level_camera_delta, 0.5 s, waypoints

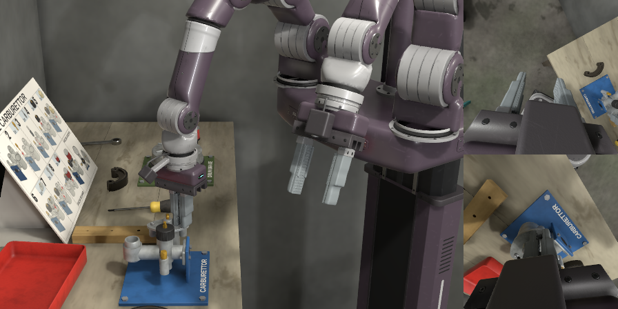R -100 658 1231, 1 100 0, 86 -1 -50, 8. L 120 430 894, -26 91 -33, -79 0 61, 49. Base. Camera 1583, 0 39 92, 100 0 0

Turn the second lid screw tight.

R500500501500501500515 L500500500 B500500500
